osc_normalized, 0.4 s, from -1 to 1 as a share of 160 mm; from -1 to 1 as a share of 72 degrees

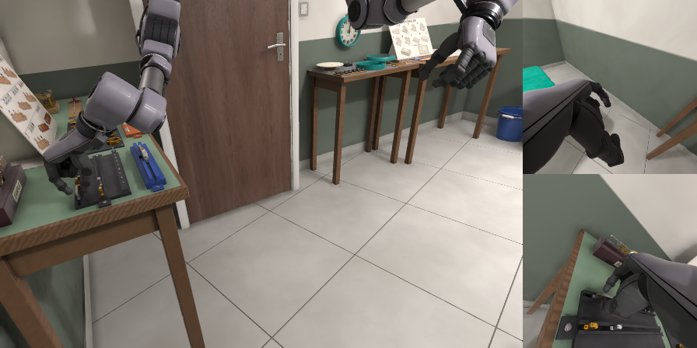R 400 -577 893, -16 -10 -98, -19 -97 13, 4, tips 15 32 124, 22 60 125, 5 43 74, -11 40 66, -27 37 59. L 608 107 1056, -28 -57 -77, -93 35 7, 32, tips 15 -14 109, 24 -79 111, 5 -43 74, -11 -40 66, -27 -38 59. Base. Camera 1064 -370 1197, -85 26 -47, 32 94 -6

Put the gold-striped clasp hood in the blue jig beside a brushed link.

[0.000, 0.000, 0.000, 0.000, 0.000, 0.000, 1.00, 0.000, 0.048, 0.001, -0.007, -0.045, 0.000, 0.000, 0.000, 0.000, 0.000, 0.000, 0.000, 0.000, 0.000, 0.000, 0.000, 0.000, 0.000, 0.000, 0.000, 0.000, 0.32, 0.000, 0.000, 0.000, 0.000, 0.000, 0.000, 0.000, 0.000, 0.000, 0.000, 0.000, 0.000, 0.000, 0.000, 0.000, 0.000, 0.000, 0.000]
